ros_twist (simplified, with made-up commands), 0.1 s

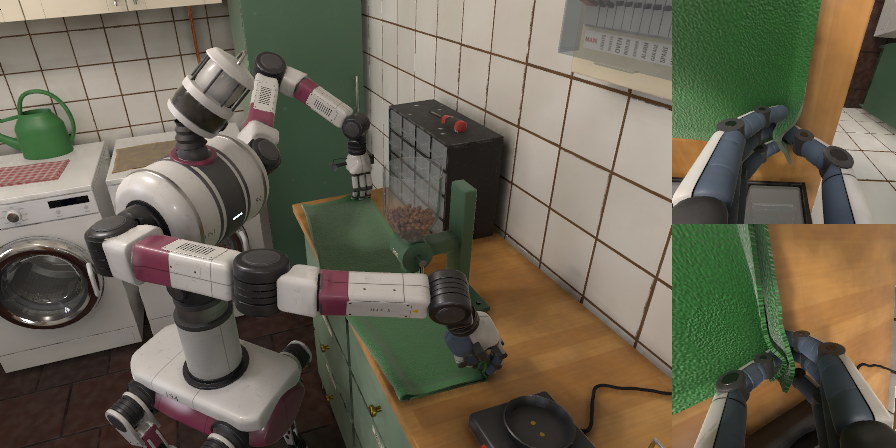R 801 -16 913, 24 42 -88, 72 53 45, 2, tips 0 -10 145, 23 1 145, 0 10 149, -23 -3 144. L 247 564 912, 0 0 -100, -69 72 0, 5, tips 0 8 143, 23 -5 144, 0 -15 148, -23 -8 146. Camera 920 -774 1640, -43 76 -49, 88 47 -6

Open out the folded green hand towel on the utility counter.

right_twist: {linear: {x: 0.010, y: 0.004, z: 0.012}, angular: {x: 0.07, y: -0.05, z: 0.00}}
right_gripper: {position: 0.000}
right_thumb: {thumb_x: 0.000, thumb_y: -0.080, thumb_z: 0.025}
right_index: {index_x: 0.000, index_y: 0.062, index_z: 0.010}
right_middle: {middle_x: 0.000, middle_y: 0.071, middle_z: 0.010}
right_ring: {ring_x: 0.000, ring_y: 0.071, ring_z: 0.010}
left_twist: {linear: {x: -0.008, y: 0.010, z: 0.005}, angular: {x: -0.01, y: -0.02, z: -0.01}}
left_gripper: {position: 0.002}
left_thumb: {thumb_x: 0.000, thumb_y: 0.065, thumb_z: 0.025}
left_index: {index_x: 0.000, index_y: -0.042, index_z: 0.007}
left_middle: {middle_x: 0.000, middle_y: -0.041, middle_z: 0.011}
left_ring: {ring_x: 0.000, ring_y: -0.041, ring_z: 0.010}
